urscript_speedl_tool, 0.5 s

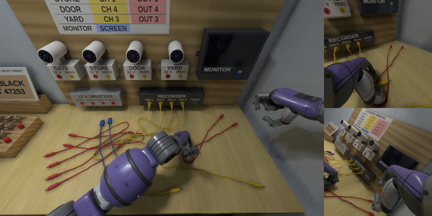R 309 306 305, -18 92 36, -40 -40 82, 13, tips 17 27 107, 17 66 108, 6 44 74, -10 40 66. L 116 503 291, 44 89 -7, -15 0 -99, 12, tips 17 -28 107, 17 -67 108, 7 -43 74, -10 -40 66. Base. Head 0 43. Camera 515, 0 68 74, 100 0 0

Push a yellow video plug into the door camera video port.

speedl(in_tool([0.000, 0.000, 0.000, 0.00, 0.00, 0.00]), a=5) # right
rq_move(220) # right
set_thumb([0.000, 0.000, 0.000]) # right
set_index([0.000, 0.000, 0.000]) # right
set_middle([0.000, 0.000, 0.000]) # right
set_ring([0.000, 0.000, 0.000]) # right
speedl(in_tool([0.001, -0.001, 0.026, 0.00, 0.00, 0.00]), a=5) # left
rq_move(222) # left
set_thumb([0.000, 0.000, 0.000]) # left
set_index([0.000, 0.000, 0.000]) # left
set_middle([0.000, 0.000, 0.000]) # left
set_ring([0.000, 0.000, 0.000]) # left
set_base([0.000, 0.000, 0.000])
set_head([0.00, 0.00])
